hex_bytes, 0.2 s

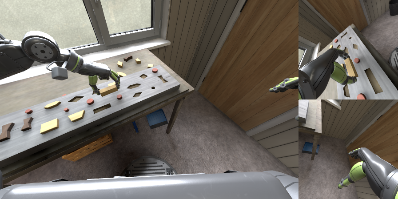R 459 264 201, 0 100 1, 12 -1 99, 96, tips 15 -12 123, 21 106 124, 4 106 125, -13 107 122, -28 104 102. L -183 312 313, 0 100 1, -85 0 -52, 68, tips 16 -6 125, 24 -89 126, 6 -89 125, -10 -42 56, -22 -41 51. Base. Head -2 51. Camera 425, 0 78 63, 100 0 0

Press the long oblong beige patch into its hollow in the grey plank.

8037FB7FD8008008000008008008008008008008008008008008008008008008009399A184280380085C709800800800800800800800800800800800800800800800800800800800800
